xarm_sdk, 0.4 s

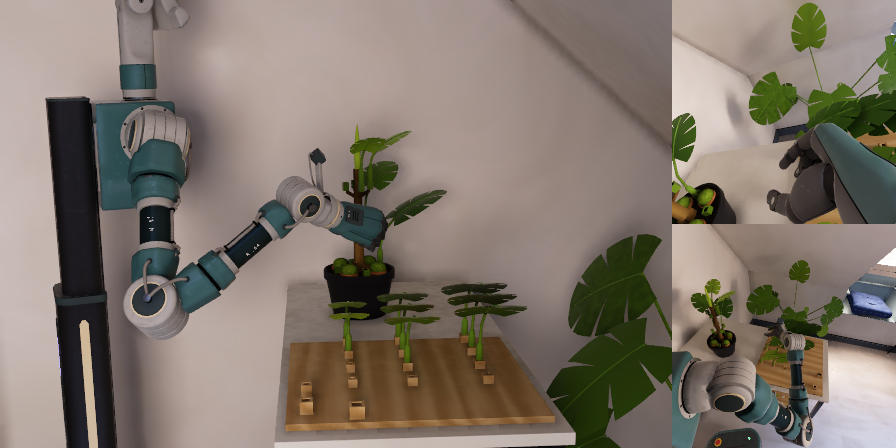R 451 -267 257, 40 73 -55, 87 -49 -2, 15, tips 15 25 125, 15 68 125, 7 43 74, -10 40 66, -22 39 60. Base. Camera -197 -1810 594, 35 92 -19, 93 -36 -2
arm.set_servo_cartesian([450.5, -266.6, 257.3, -177.5, -56.4, 58.5])
arm.set_gripper_position(137)
arm.move_thumb(14.9, 25.2, 124.7)
arm.move_index(15.3, 68.3, 125.3)
arm.move_middle(6.6, 43.1, 73.8)
arm.move_ring(-9.8, 39.8, 65.9)
arm.move_little(-21.6, 39.0, 59.8)
base.move(0.0, 0.0, 0.0)

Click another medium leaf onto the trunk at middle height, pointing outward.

arm.set_servo_cartesian([395.6, -344.6, 218.3, -176.5, -59.0, 52.7])
arm.set_gripper_position(134)
arm.move_thumb(15.1, 26.1, 124.7)
arm.move_index(14.9, 67.6, 125.3)
arm.move_middle(6.6, 43.2, 74.1)
arm.move_ring(-9.8, 39.8, 65.5)
arm.move_little(-21.4, 39.0, 59.9)
base.move(0.0, 0.1, 0.0)
